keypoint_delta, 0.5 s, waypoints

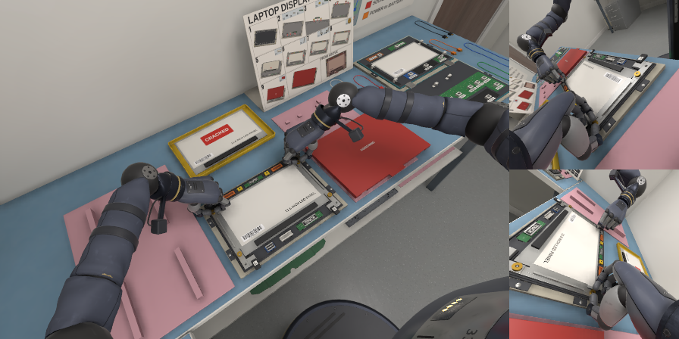R 92 631 468, -5 100 -2, -94 -6 -34, 0, tips 17 35 106, 18 57 108, 7 43 70, -10 41 62, -22 39 56. L -139 633 315, 6 100 2, -96 6 -28, 0, tips 18 -35 107, 19 -56 108, 6 -44 65, -10 -40 58, -21 -41 53. Base. Camera 634, -4 82 58, 100 5 0

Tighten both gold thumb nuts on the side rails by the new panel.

R502502494495500498505500526t501504498i501497499m500500500r500500500l500500500 L502500504499500507501500469t501488494i502511494m500500498r499498498l500500500
